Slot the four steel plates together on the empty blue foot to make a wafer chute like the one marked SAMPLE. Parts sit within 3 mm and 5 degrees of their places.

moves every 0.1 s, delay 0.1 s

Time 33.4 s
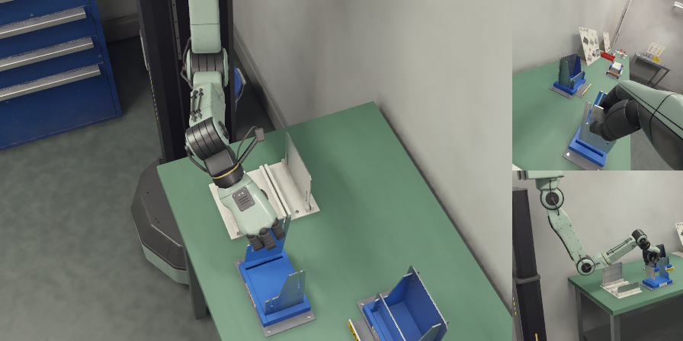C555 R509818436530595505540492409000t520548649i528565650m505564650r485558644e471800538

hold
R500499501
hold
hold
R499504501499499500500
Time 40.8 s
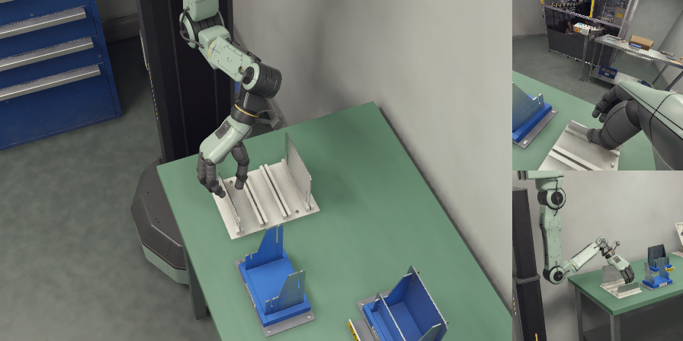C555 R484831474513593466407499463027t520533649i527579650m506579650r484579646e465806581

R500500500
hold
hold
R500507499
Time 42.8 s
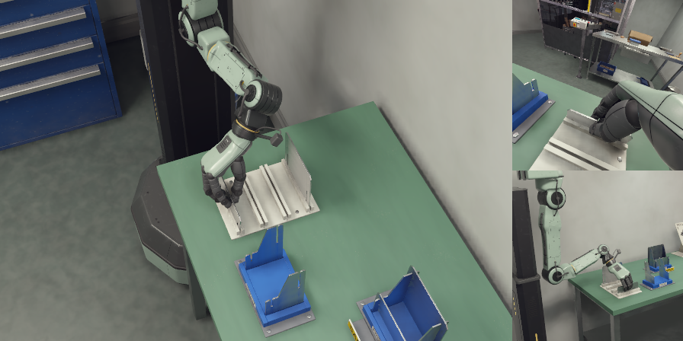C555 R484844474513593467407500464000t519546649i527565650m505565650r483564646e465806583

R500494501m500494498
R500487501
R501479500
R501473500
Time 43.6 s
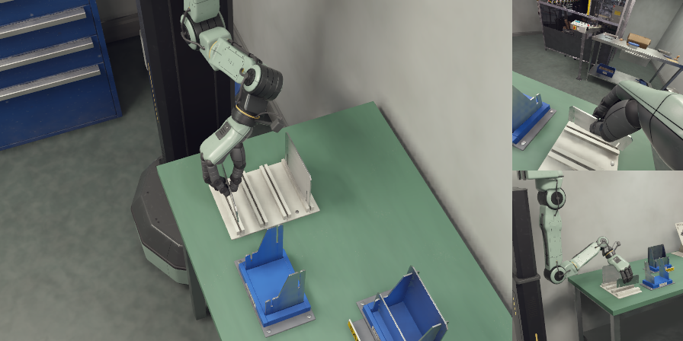C555 R484829474513593467407500464000t520548648i527566650m505564650r484562645e467806579

R500493500
hold
hold
R500500500
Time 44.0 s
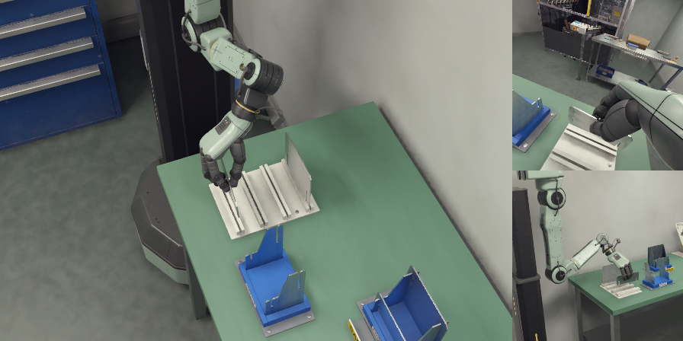C555 R484827474513593467407500464000t520548648i527565650m505564650r484562645e467806579

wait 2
R502496495
R504490489
R507483480500499501500
R510477472500498502500
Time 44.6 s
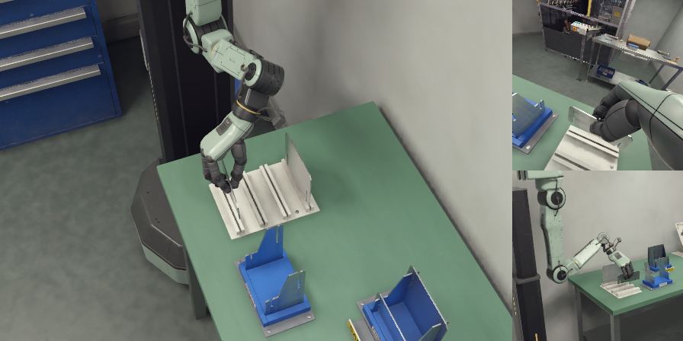C555 R485825472513593467407500464000t520548648i527565650m505564650r484562645e468806576

R511472466
R512470464499498501500
R513470463499498502500
R513472463499498502500
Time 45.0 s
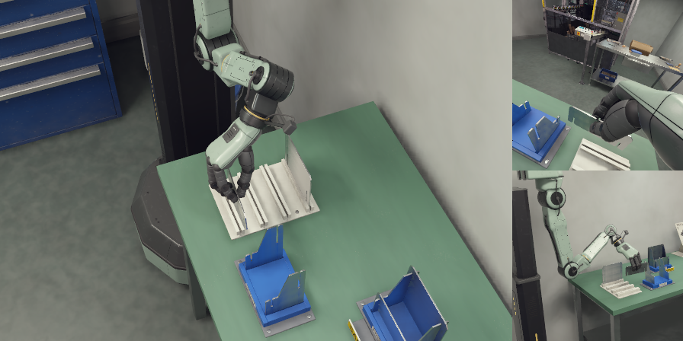C555 R491812455512594467408498461000t520548648i527565650m505564650r484562645e479804554

R514477460499498501500
R515486458499498501500
R515498457498498502500
R515509458
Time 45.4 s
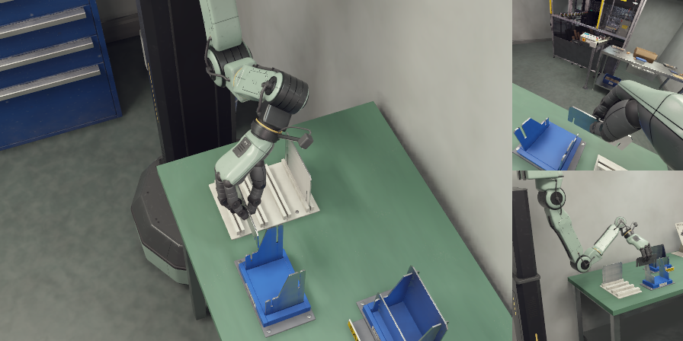C555 R496805440511594467409496458000t520548648i527565650m505564650r484562645e485799541

R513521463499498501500t500514495m501495497
R511529469499498501500
R509530475498498501500
R507524481
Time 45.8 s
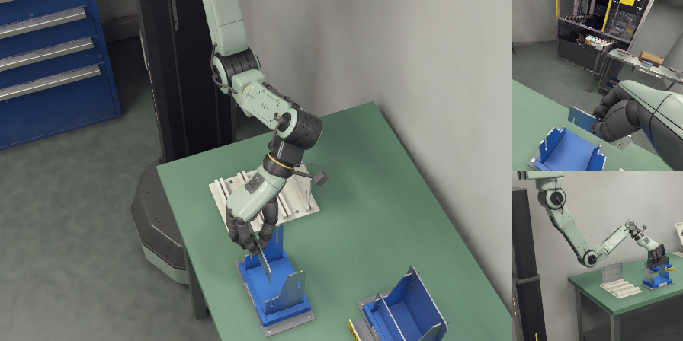C555 R501813423509594467410493456000t520548648i527565650m505564650r484562645e489795532

R505516488499499500500
R503510494
R501505498
hold
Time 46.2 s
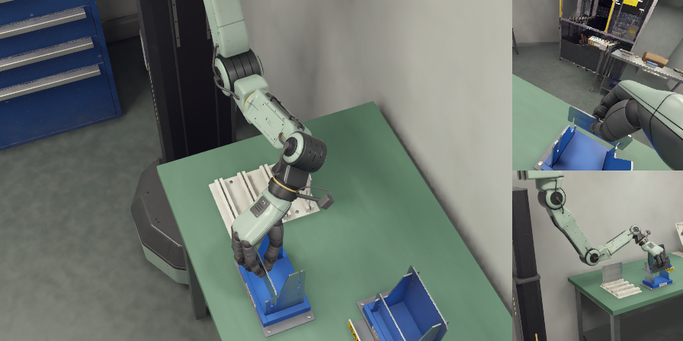C555 R504821416509594466411492455000t520548648i527565650m505564650r484562645e490793529

hold
hold
hold
R500503501
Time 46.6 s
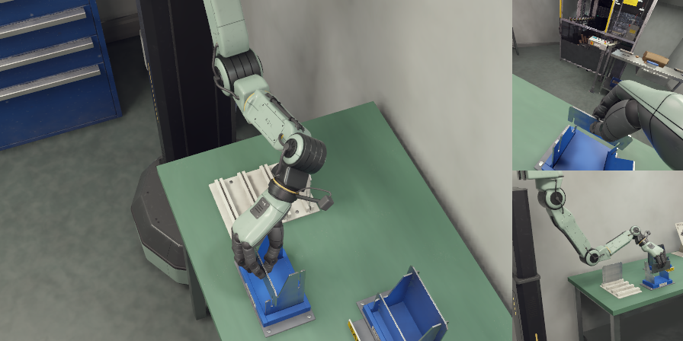C555 R504821416509593466411492455000t520548648i527565650m505564650r484562645e490793529

R500507501499500501500
R500509501
R500510501
R499511502
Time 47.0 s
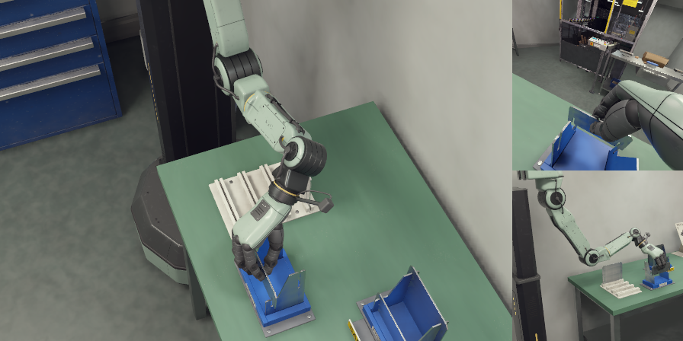C555 R504824416508593465411491455000t520548648i527565650m505564650r484562645e489794530

R499512503
R499511503
R499510502
R499509501
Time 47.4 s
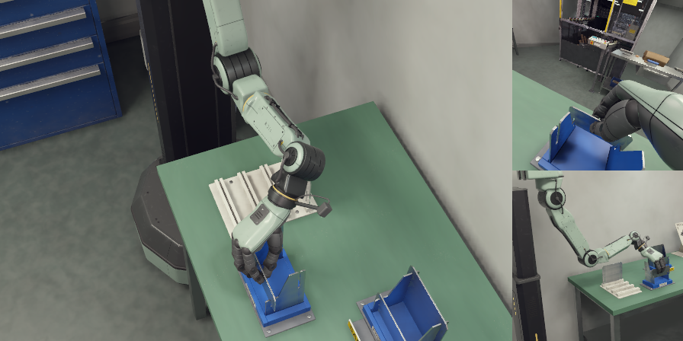C555 R503830417508593465411491455000t520548648i527565650m505564650r484562645e489795532

R500507500
R500503500
hold
hold
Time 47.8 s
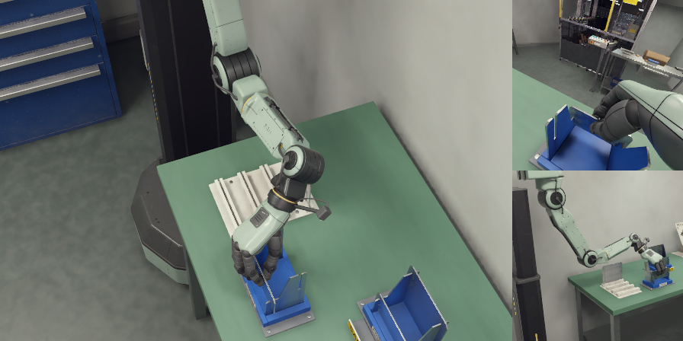C555 R503832417508593465411491455000t520548648i527565650m505563650r484562645e488795532

Rt499514495m500496498r500501500
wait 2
R500504500r500498499
R500508500
R500510500499500500500
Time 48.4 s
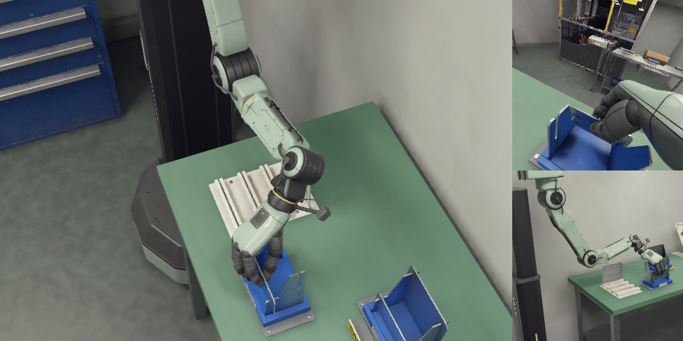C555 R503834417508593465411491455000t519548648i527566650m505564650r484562645e488795532

R501509499
R501508499
R500506500t499510496i500493497m500497498r500499500
Rt500503499i500498499m500499500r500499500
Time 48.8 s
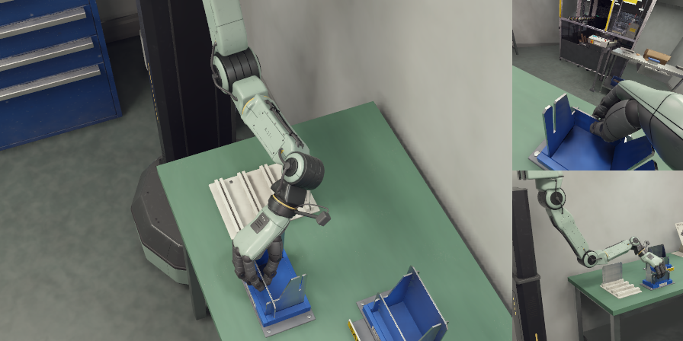C555 R504838417508593464411490455000t519548648i527566650m505564650r483562645e488795533

R500501501500500501500t500499500i500501500m500501500r500501500
hold
Rt500499500i500501500m500501500r500502500
Ri500501500m500501500
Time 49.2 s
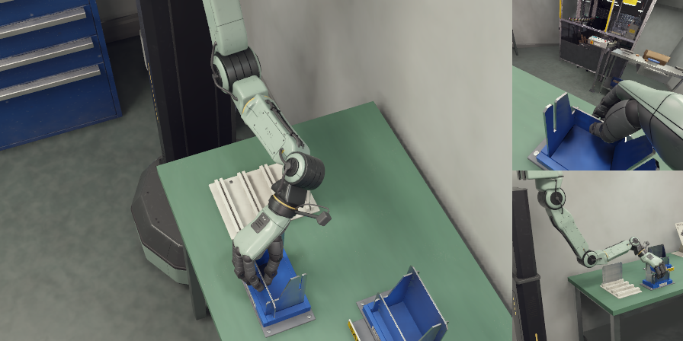C555 R504838417507593464411490455001t520546649i527567650m505565650r483563645e488795533

Rt500497500i500503500m500503500r500503500
Rt500493500i500507500m500508500r500509500
Rt500493500m500508500r500510500
Ri500504500
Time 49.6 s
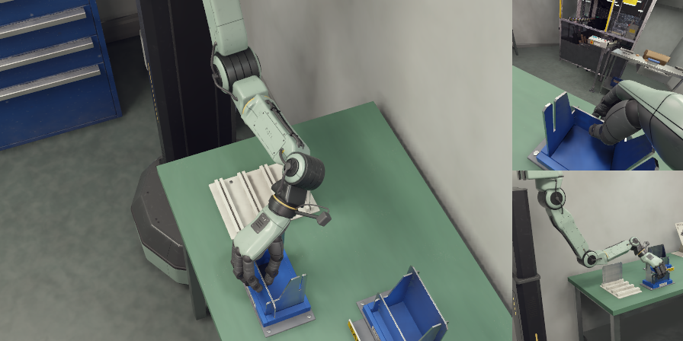C555 R504838417507593464411490455011t519541649i527572650m505570650r483569645e488795533

hold
hold
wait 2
R500493500t500497500i500503500m500503500r500504500
R500484500t500495500i500505500m500505500r500505500
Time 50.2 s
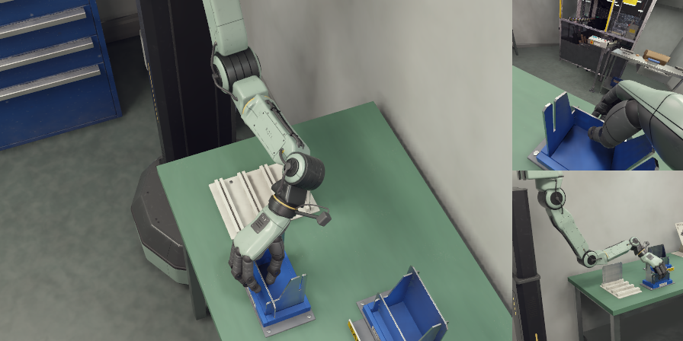C555 R504838417507593464411490455017t520538649i527574650m505574650r483574645e488795533

R500472500i500504500
R500463501
R502459508500501499500
R505459516499501498500
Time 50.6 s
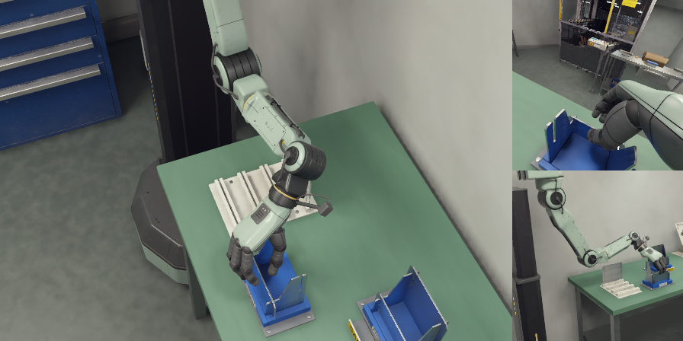C555 R504827417508593464411490455026t519534649i527579650m505579650r483579645e489795532

R507461525498501498500
R509464533497501497500
R511468539497501496500
R512475543497502496500
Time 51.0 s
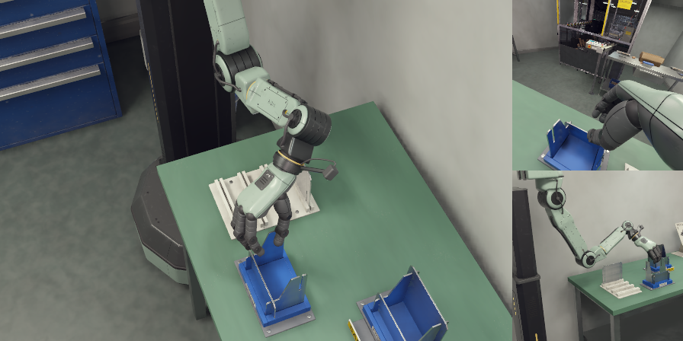C555 R507809427511591460410491457026t519534649i527579650m505579650r483579645e490797536

R513488546498502497500
R514500548498501497500
R515508549498501496500
R514511550498502496500
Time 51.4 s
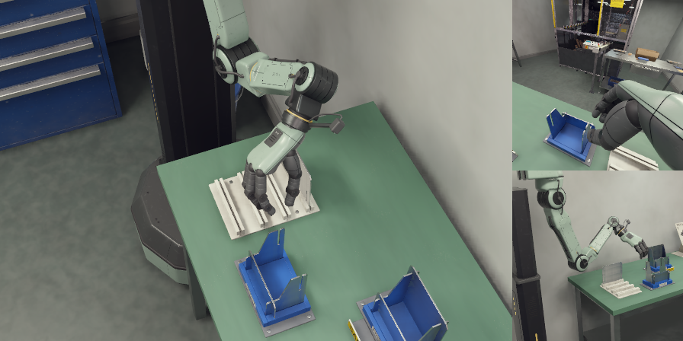C555 R514803450515588455409495459026t519534649i527579650m505579650r483579645e487802552

R514512550498502497500
R514511549497501497500
R514511549498501496500
R514512548498501496500
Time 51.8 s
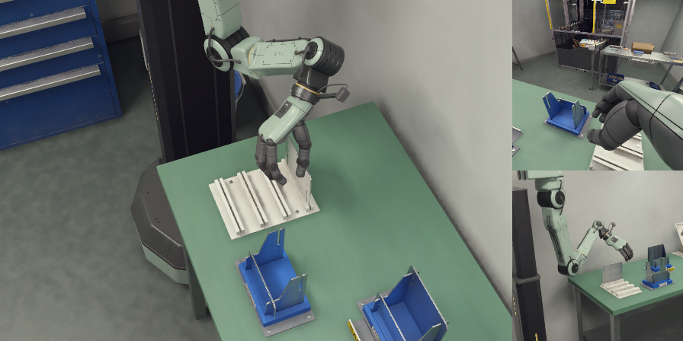C555 R520807471518585450408497462026t519534649i527579650m505579650r483579645e480805566

R512511542498501497500
R510509535499500498500
R507506524499500498500
R504504514499500498500
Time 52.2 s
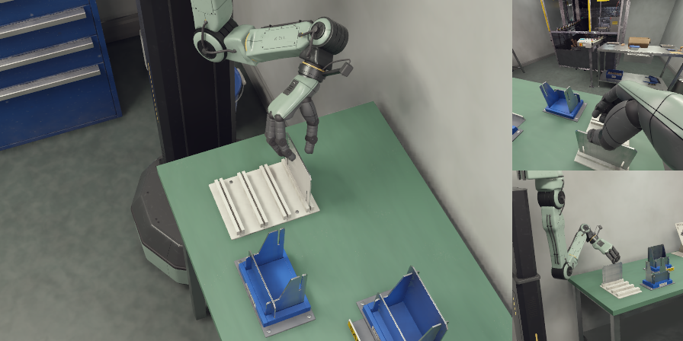C555 R525811487521582447407500463026t519534649i527579650m505579650r483579645e475806571

R502503507
hold
R500500500
hold
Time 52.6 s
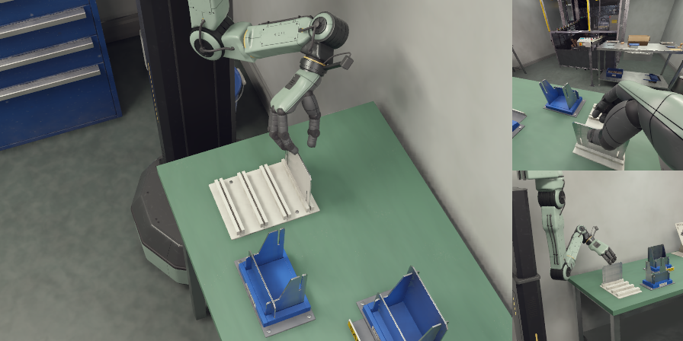C555 R526812491522581446407501463026t519534649i527579650m505579650r483579645e473806573

hold
R498505499502501501500
R497511498504501502500
R499518498505501502500
R501523499504500502500t500502500i500498500m500498500r500499500
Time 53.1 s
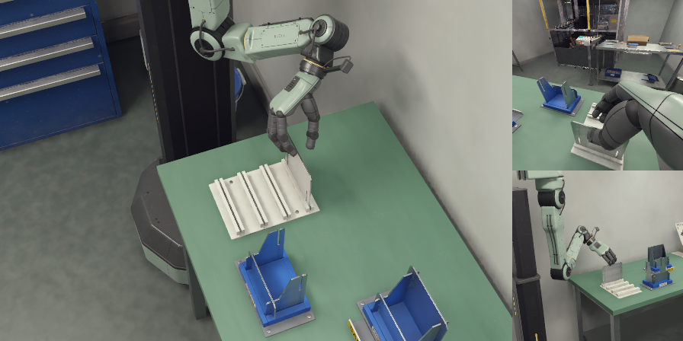C555 R525814490520583449407500464026t519534649i527579650m505579650r483579645e474806572

R501524500502500501500t500501500i500499500m500499500r500496500
R501522501t500506499i500497499m500498499
R501521501t500501500i500498500m500498500r501500500
R501520501t500504500i500496500m500496500r500498500
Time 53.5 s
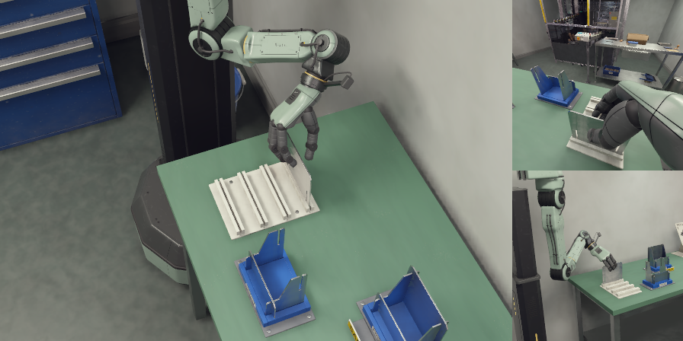C555 R526825490519586452407500464021t520537648i527576650m505577649r483576645e472806573

R501516501m500496500r500496500
R501511501t500503500i500495500m500495500
R501506501t500504500i500495500m500495500r500496500
Ri500495500m500495500r500496500
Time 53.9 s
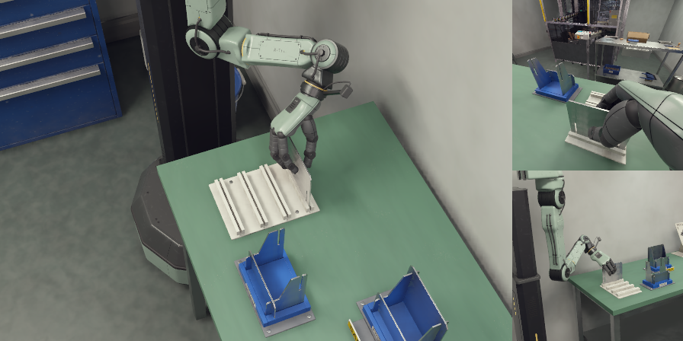C555 R526832491519586452407500464015t520539648i527573650m505573650r484573645e471806574

Rt500503500i500495500m500495500r500496500
Rt500504500i500495500m500495500r500495500
Ri500495500m500495500r500495500
Rt500504500i500495500m500495500r500495500
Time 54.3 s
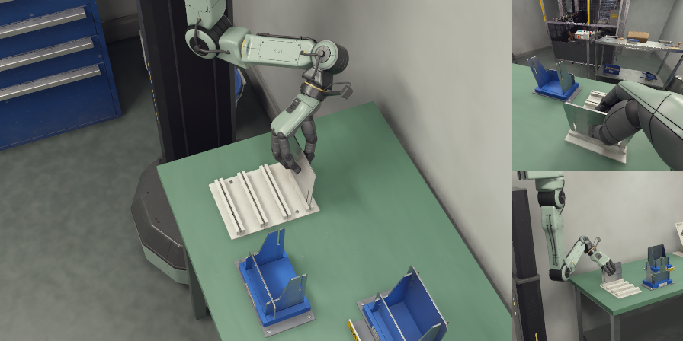C555 R526832491519586452407500464005t520543648i527567650m505566650r484568645e470806574

Rt499500500i500498500m500499500r500496500
Rt500507498i500496498m500499499r500495500
Rt501515495i499493497m501497498r501498499
Rt502520493i499491496m501495497r501497499
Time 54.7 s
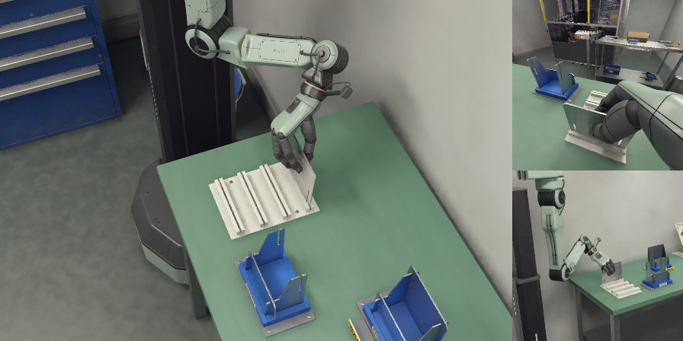C555 R526832491519586452407500464000t520544649i528563650m505564650r483563646e470806574

R500499500r501496498
R500493500i499490496m500494497r500497498
R500486500r500496498
R500477500500500500500i500490496
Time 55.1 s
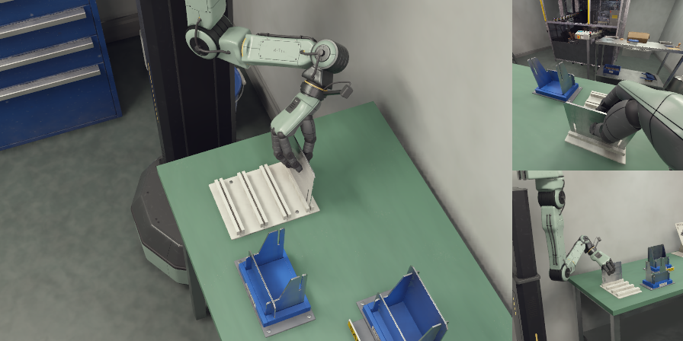C555 R526830491519586452407500464000t519546648i527563650m505564650r483564645e471806574

R500472500r501497499
R500477501
R500485501
R500493500
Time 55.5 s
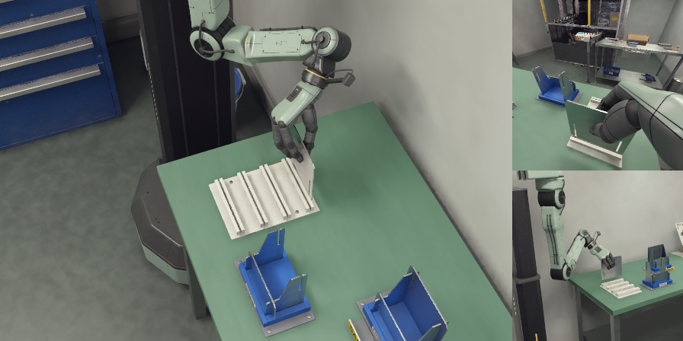C555 R526821491519586452407500464000t520546648i528563650m505563649r484562645e473806572

hold
R499499500
hold
Rt503519493m501496498
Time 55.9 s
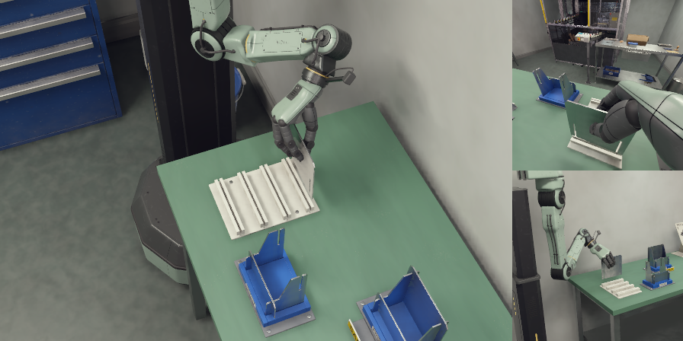C555 R526820491519586452407500464000t520546648i528563650m505563649r484562645e474806572

hold
hold
R499495495
R498491488
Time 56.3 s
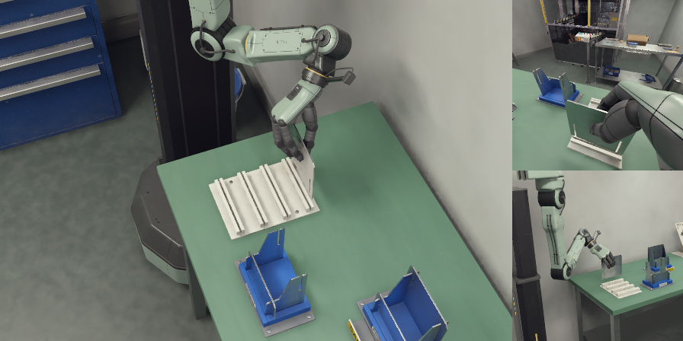C555 R526819490519586452407500464000t520546648i528563650m506563649r484562645e474806572

R497485476
R497480466500499501500
R496476460
R495474458499499501500
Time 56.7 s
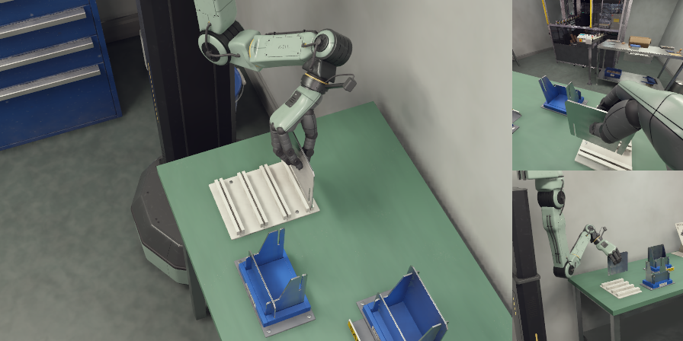C555 R525812476519586453407500463000t520546648i528563650m506563649r484562645e481805565

R495473457499499501500
R495473457
R495473457499499501500
R495474457
